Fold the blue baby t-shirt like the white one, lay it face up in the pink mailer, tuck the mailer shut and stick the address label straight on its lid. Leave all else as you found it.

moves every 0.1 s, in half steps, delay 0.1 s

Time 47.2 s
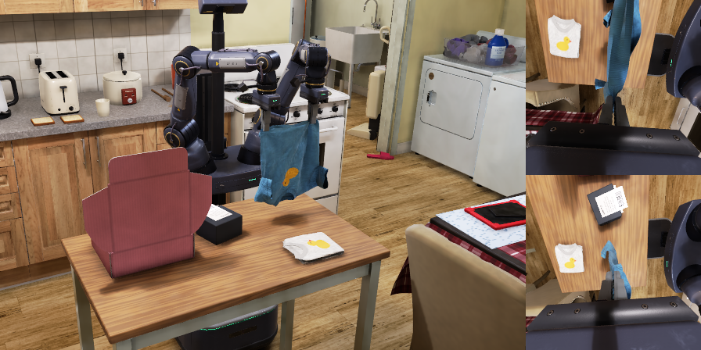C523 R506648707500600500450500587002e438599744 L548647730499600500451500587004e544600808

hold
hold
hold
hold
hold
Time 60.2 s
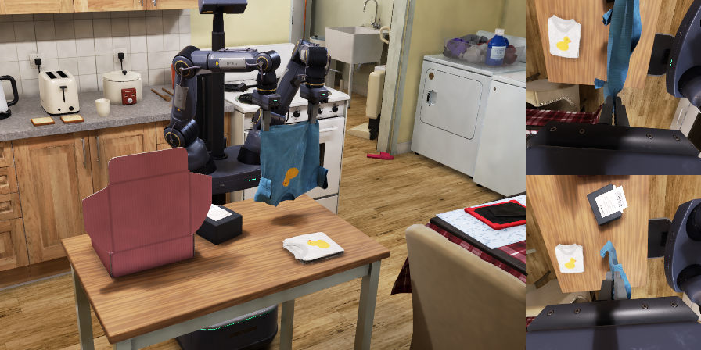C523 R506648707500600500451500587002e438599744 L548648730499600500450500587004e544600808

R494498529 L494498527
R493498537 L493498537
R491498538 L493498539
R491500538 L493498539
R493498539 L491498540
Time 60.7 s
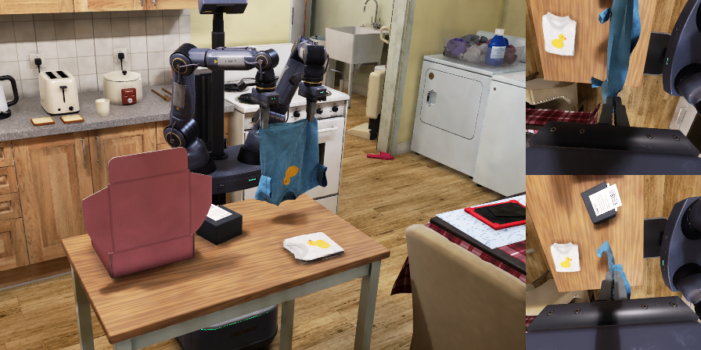C523 R505648714500600499451500587002e435598746 L547648737500600500450500587004e543598814

R493498541 L491500540
R491500541 L491500541
R490500544 L489500542
R489498542 L490498544
R491498541 L490498544
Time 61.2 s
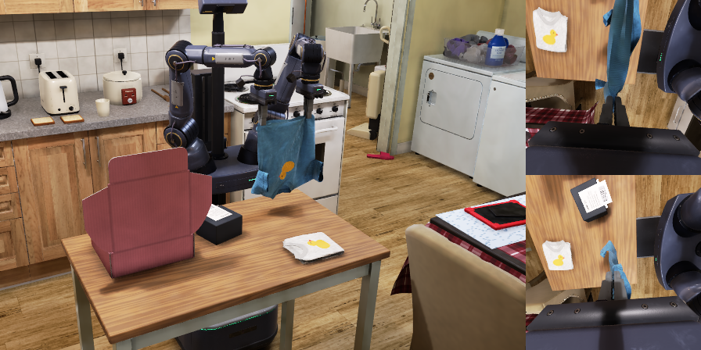C523 R504648724500600499451500587002e430596750 L545648747500600500450500587004e542597825

R492500543 L492500543
R490500544 L492500543
R490498544 L490500544
R489500542 L490500544
R490500544 L490500544
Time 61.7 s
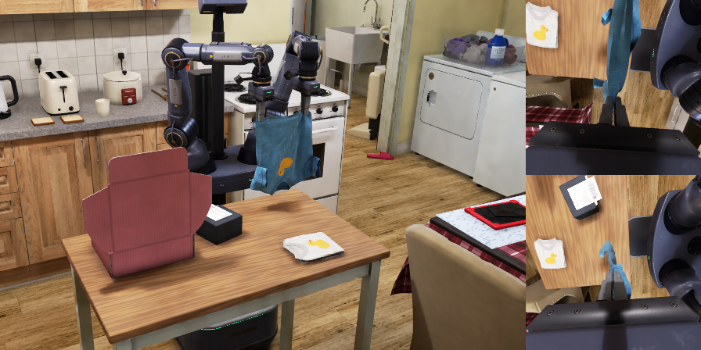C523 R502648735500600499451501587002e426595754 L543648758500600500451500587004e539596835

R489500542 L489500542
R487500542 L487502542
R487500540 L487502540
R489502538 L489502540
R489506538 L489508538
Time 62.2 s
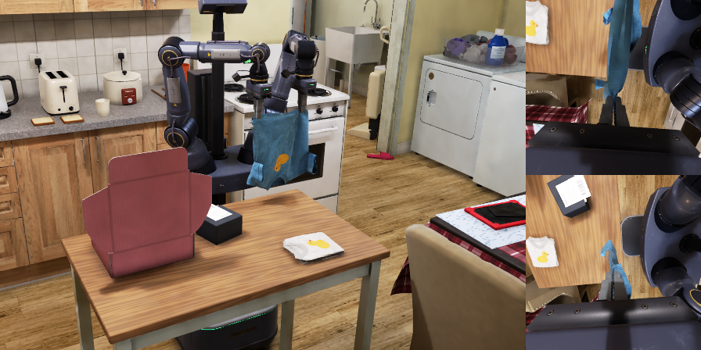C523 R499649745500600499451500587002e422594756 L541649769500600500450500587004e536597846

R487516538 L489516538
R487532538 L487532538
R487546536 L487546536
R488554532 L488556534
R490556528 L492556527
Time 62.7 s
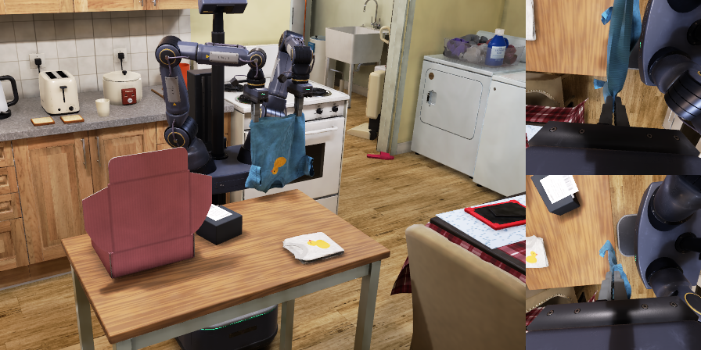C523 R497657755500600499451500587002e419594758 L538657778500600500451500587004e532598855

R492552515 L492550515
R494542501 L494540501
R491530479 L491530481
R489526461 L489526463
R485524446 L484522444
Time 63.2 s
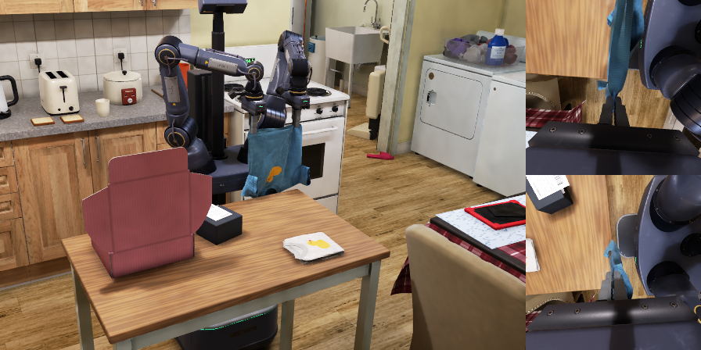C523 R495668755500600500450500587002e419594758 L537668779499600500450500587004e531599857

R485522435 L485520433
R489520431 L489522431
R493522432 L493522434
R502524439 L502526439
R509526448 L509526448
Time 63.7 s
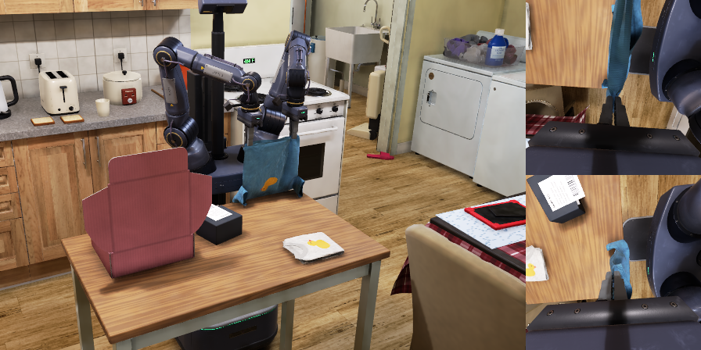C523 R492674738500600500451500587002e419594755 L534674762499600500450499587004e538596839

R514528454 L514528454
R516532455 L516530455
R518532455 L519532457
R519534457 L521534459
R519534457 L523536459
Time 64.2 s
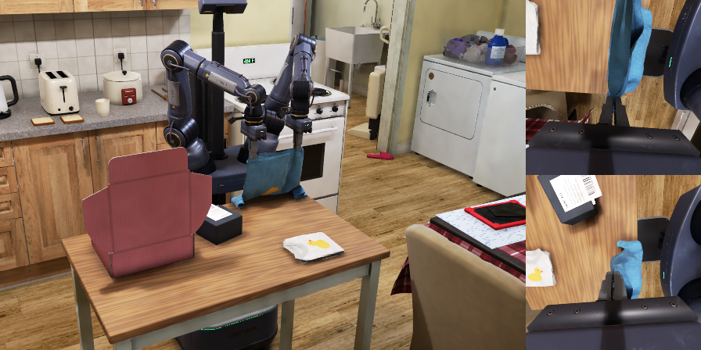C523 R497682725500600500451500587002e426596750 L538682749499600500450499587004e543597824

R521536457 L523536459
R521536457 L523536459
R521536459e534520465 L523534459
R519534461 L521534461500500498500
R519534461 L519534463
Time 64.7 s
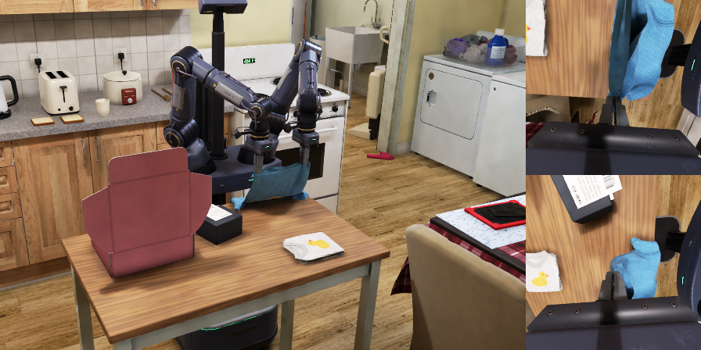C523 R502692714500600500451500587002e436600743 L544692738499600500451499587004e547600811

R519534463 L522534465
R519536463 L522534465
R520536467 L520536465
R518534467 L520534467
R518532469 L522534469
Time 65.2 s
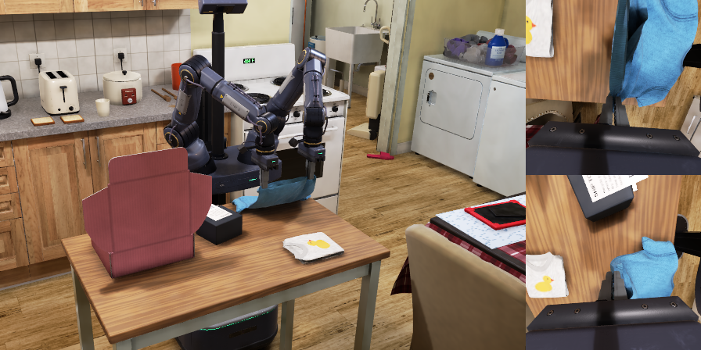C523 R507702704500600500450500587002e444605735 L550702728500600500450500587004e550606799

R520534469 L522534471
R520534469 L520534471
R518532471 L518530471
R519530473 L519530473
R519532473500500500500 L519530473
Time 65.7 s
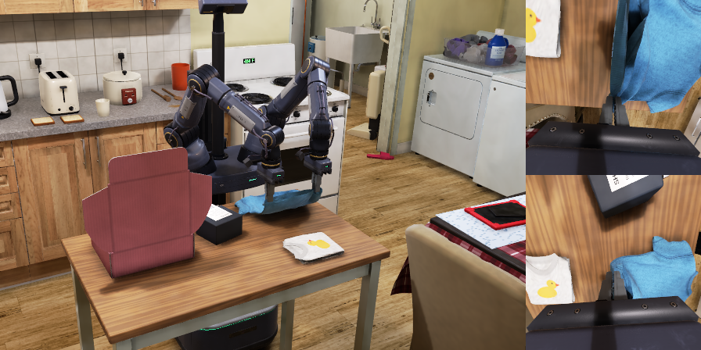C523 R512711696500600500451500587002e452612729 L555710720500600500450500587004e553613789

R519530473 L519530473
R517528474 L519528473
R517526474 L517528476
R515526476 L515526476
R515526478 L515524476
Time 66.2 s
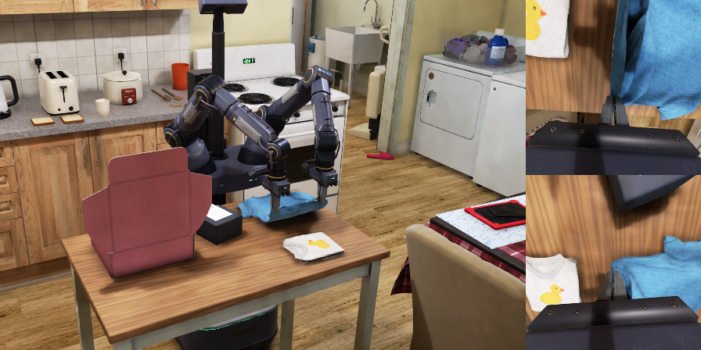C523 R517718689499600500450500587002e458620724 L560719713500600500450500587004e555620782

R513524478 L515524478
R513522478 L515522480
R513522478 L515522480
R513522480 L513520480
R512520480 L512520480
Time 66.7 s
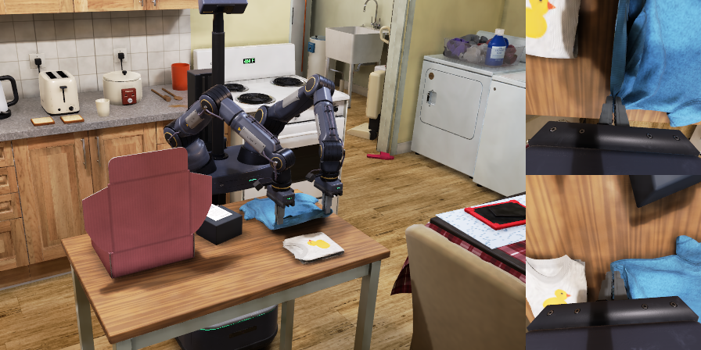C523 R521725683499600500450500587002e463627720 L564725707500600500450500587004e557627775

R510518481 L512518482
R510518483 L510518483
R510516485 L510516485
R510514487 L508514487
R505508493 L505508491
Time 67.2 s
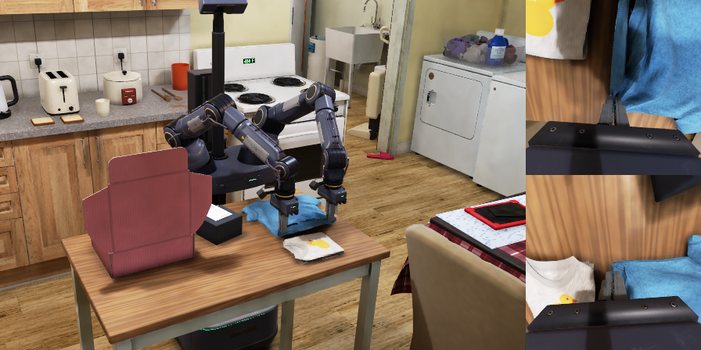C523 R524730677500600500451500587002e467634718 L567730702500600500450500587004e558633771

R500502498
hold
hold
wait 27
R500498500500500500510 L500498502500502500510
R500498498500500500512 L502498500500500500511
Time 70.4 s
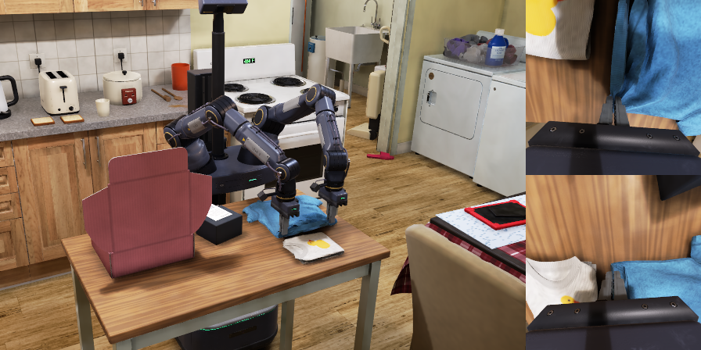C523 R525731677500600500450500587002e468636717 L568731701500600500450500587004e558635770

R500500498
R499500496500500500515 L502500498500500500515
R499500496 L502500500
L502500500
hold
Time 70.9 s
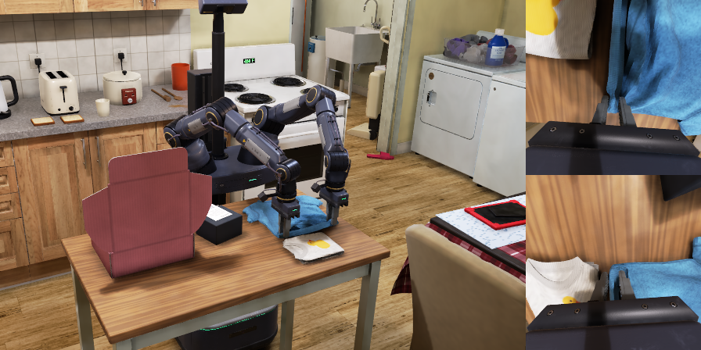C523 R525731675499600500450500587019e468637717 L569731700500600500451500587019e558636769

R498498500
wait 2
R498484500500498500500 L498484500500498500500
R498470500500496500500 L498468498500494500503
R498458500500494498500 L497458496498492500500
R496458501500492498503 L497458496498492498500
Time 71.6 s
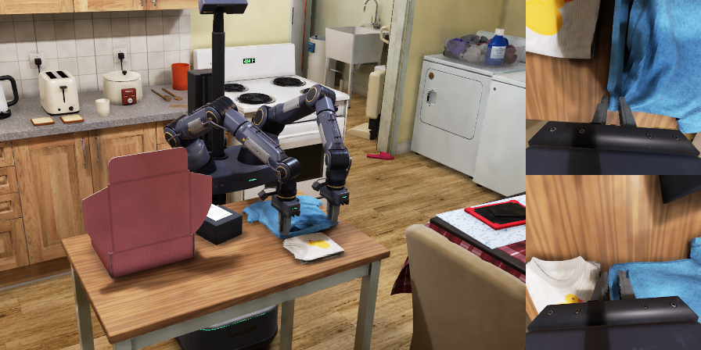C523 R525728675499600500449500586019e468636717 L569728700500600500449500586019e558635770

R496460501500492500500 L497458496500492500500
R494462503500492500504 L496462497500492500500
R494468503500488500500e486490500 L496470497500488500500
R491472505500482500500e483490496 L494476497500482500503
R483478510500478500500 L491480495500478500500
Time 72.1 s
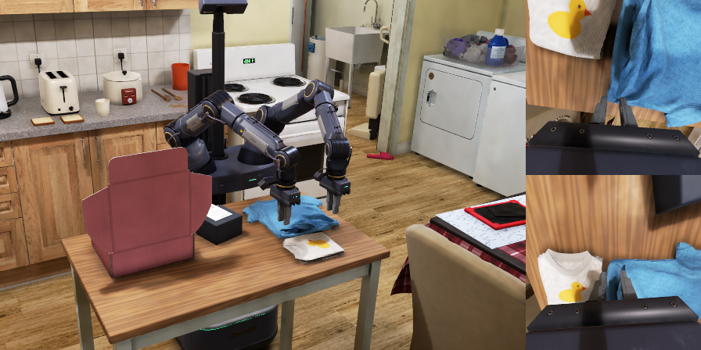C523 R524718675500600500442500582023e465631718 L568719699500600500442500581022e556631771

R478476517500476500503 L487480494500476500500
R469476526500474500500 L483480492500474500500
R464478533500472500500 L479482491500472500503
R459478540500472500500 L477484491500472500500
R458480546500472500503 L472486490500472500500
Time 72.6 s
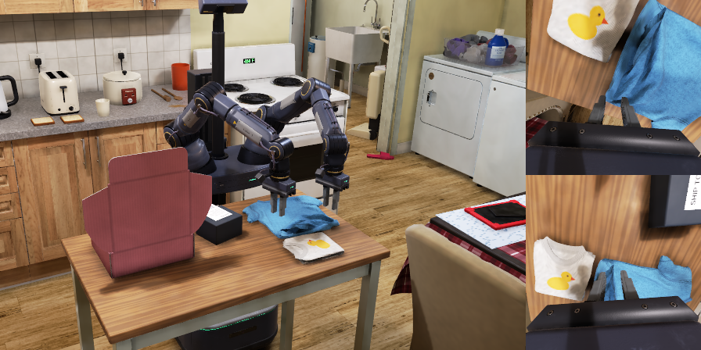C523 R518713680500600500426500567026e457623720 L565714696500600500425500567028e552629770

R454482550500470500500 L470486488500472500500
R453484555500470500500 L468486488500470500504
R453486555500470500500 L466488486500468500500
R456488550500470500504 L464492487500468500500
R464492545500468502500 L466494486500470500500
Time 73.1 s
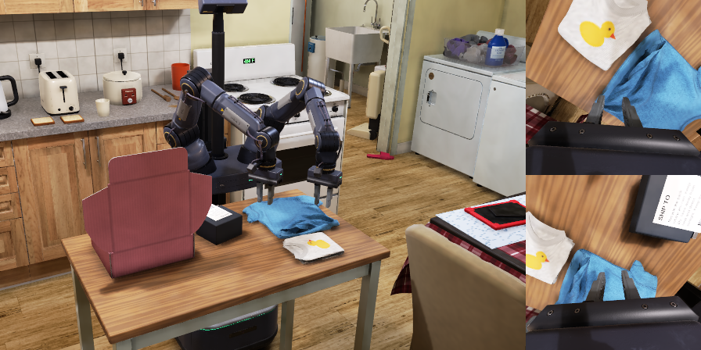C523 R507709693501600499411501545029e445613725 L557711693500600500410500544032e547628767

R469494540500468502500 L468496486500470500503
R475496538500468500500 L468498486500470500500
R478498533500470500503 L468498486500468500500
R482500531500470500500 L466498486498468500500
R482502529500470502500e482500498 L466498484498470500503
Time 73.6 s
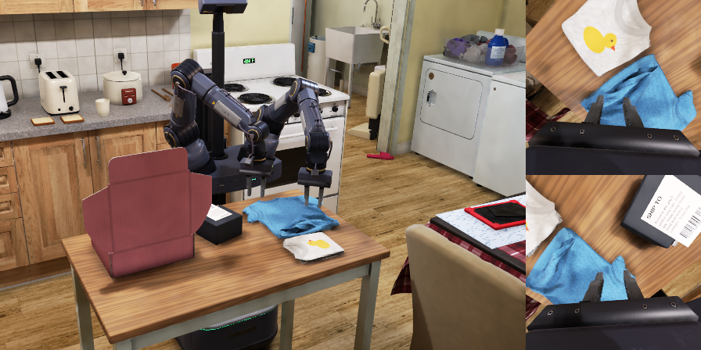C523 R500708703501600499402501518036e438608729 L549710689500600500402500518035e541628764

R483502526500470500500 L468500484500472500500
R483504526500470500503 L468500484500470500500
R485504524500472500500 L468500486500472500500
R487504522500472500500 L466502486500474500503
R489504522500474500500 L468504486500474500500
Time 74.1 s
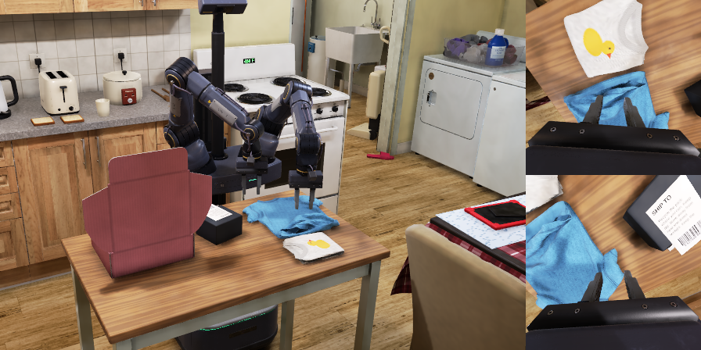C523 R496709709501600499400500492039e433607730 L540710685500600500400500491038e535630760

R488506520500476502500 L470504486500474500500
R490508517500476502500 L470504486500476500500
R492508515500476500503 L470504486498478500500
R494508515500478500500 L470504488500478500500
R494508515500480500504 L474504489500478500503
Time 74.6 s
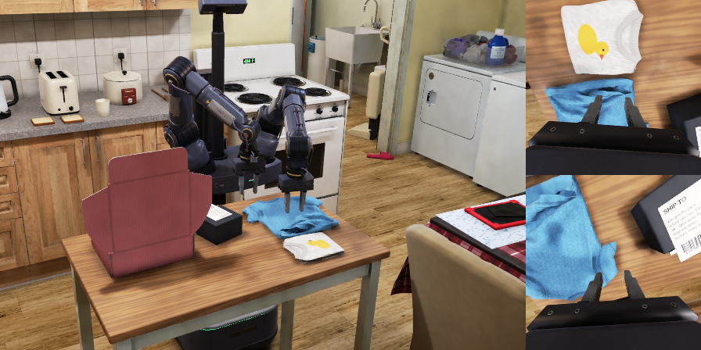C523 R493711714500600500405500469039e431606730 L532712681500600500405500469041e529633757

R496510513500482500500 L476506489500482500500
R497508510500482500500 L476506489498484500500
R497508508500484500500 L479504491498484500500
R497508508500488500500 L483504492500486500500
R499506506500492500500 L489502495500492500500
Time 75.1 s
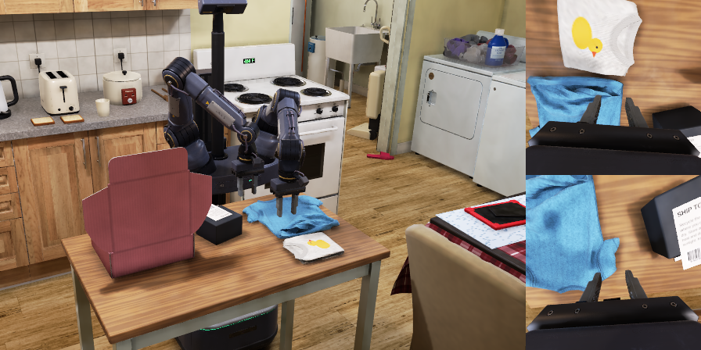C523 R492713716500600500411500454043e431607729 L526713677500600500411500454044e525636754

L496500501
hold
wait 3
R500498502
L503498504
hold
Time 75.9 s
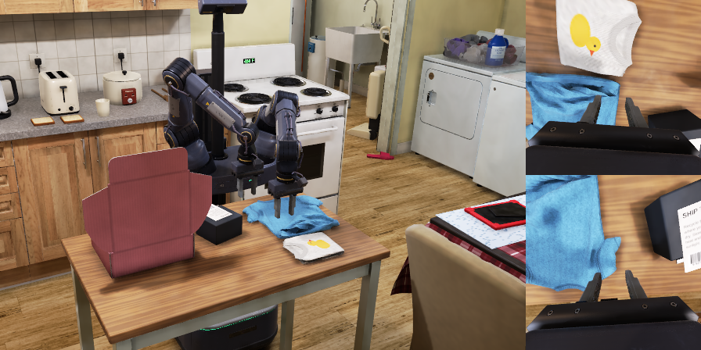C523 R492714717500600500413500451043e431607729 L525714677500600500413500451044e524637753

hold
hold
R510498517500500500507 L502500512500500500507
R520500532500500500518 L505502524500500500517
R530502544 L508502533
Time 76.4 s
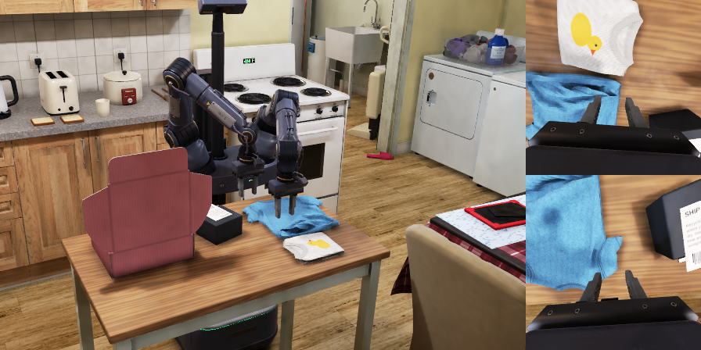C523 R493714718500600500413500451043e432607729 L525714678500600500413500451044e524636754

R533504548500500500529 L509506537500500500530
R535508552 L509510537
R537512552500500500515 L509514537500500500520
R537516550 L509520537
R537520548500500500514 L509524535500500500514
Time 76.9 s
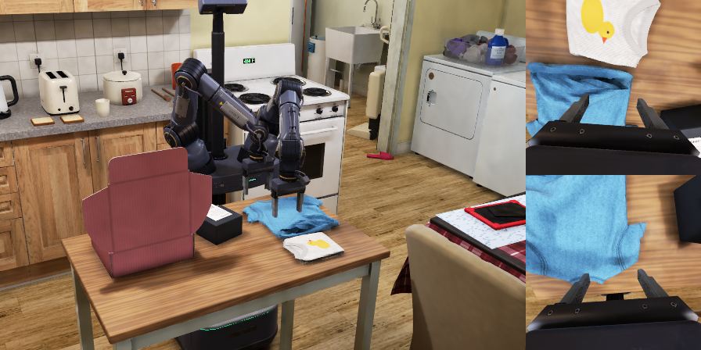C523 R502716731500600500413500451088e441607731 L528717687500600500413500451088e527629759

R536524546 L508528533
R534526540500500498509e546518500 L508528529500500500509
R529528535e544520498 L507530525
R524530529 L505530520
R521534523500500500500 L504532516
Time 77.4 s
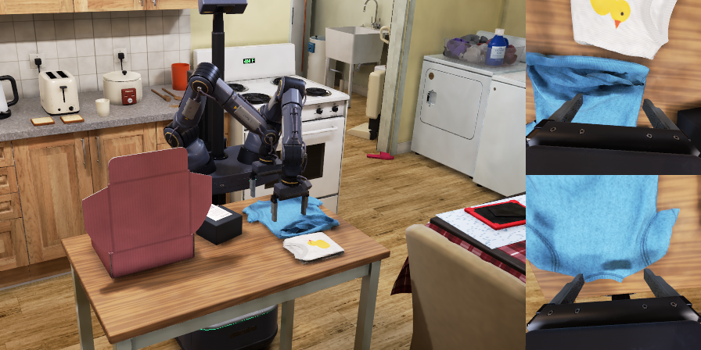C523 R511723740500600500413500451110e453611731 L530725694500600500413500451110e529626762

R518540518 L504534512
R514540512 L501532510
R509534509 L501528506
R505518507 L501516504
R501506504
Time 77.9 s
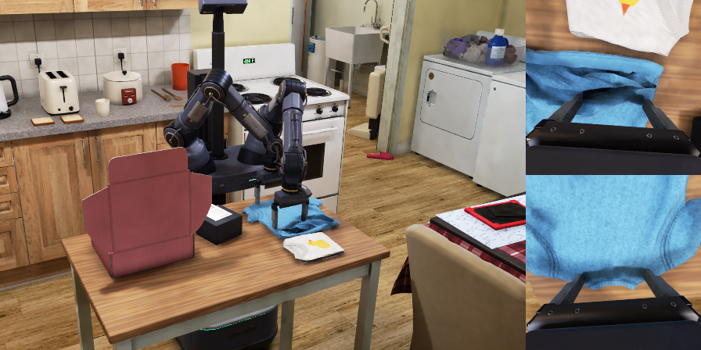C523 R515733744500600500413500451110e463616732 L531733696500600500413500451110e530628760

L498498502
L498498502
R500498500
hold
hold
L498498500
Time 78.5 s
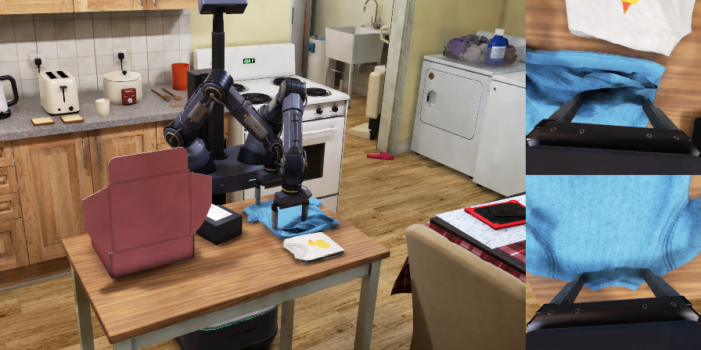C523 R515733744500600500413500451110e464616732 L531733696500600500413500451110e530628760

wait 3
R498502502
R498504502 L500500502
R498504502
R498502502
R497502504
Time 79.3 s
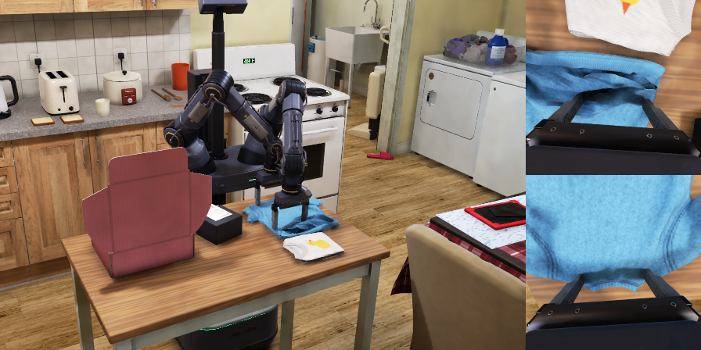C523 R515734744500600500413500451110e464617732 L531733696500600500413500451110e530629760

R495500507 L500500500
R491500511 L500500498
R490498515 L501498496
R487498522 L503498496
R487498524 L503498494
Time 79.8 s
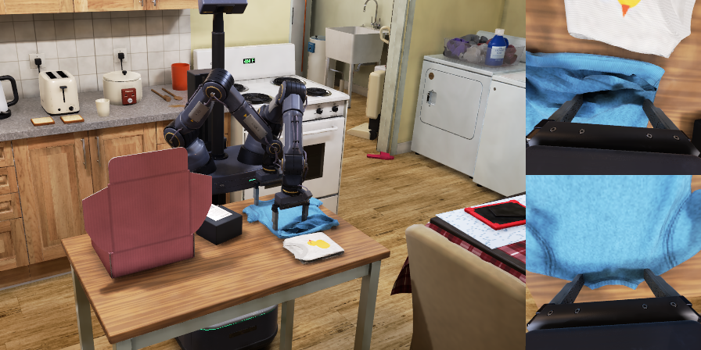C523 R514734746500600500413500451110e464616733 L531733695500600500413500451110e530629759

R485500524 L503498494
R487500522 L503498494
R489500522 L505500491
R490498519 L505500489
R493498511 L505498489
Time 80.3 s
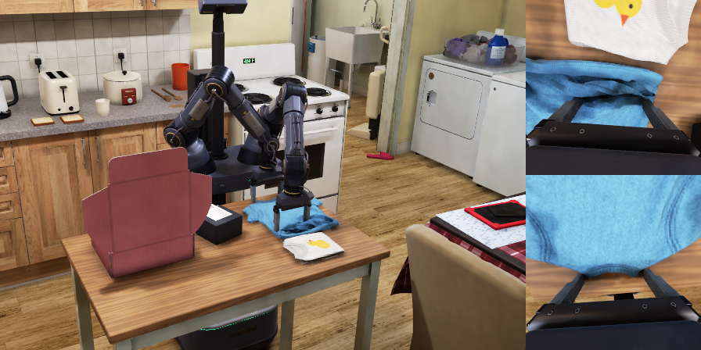C523 R511734752500600500413500451110e464614736 L532733693500600500413500451110e531631758

R495498507 L505498489
L507498491
L507498489
R500500502 L508498487
L508500485
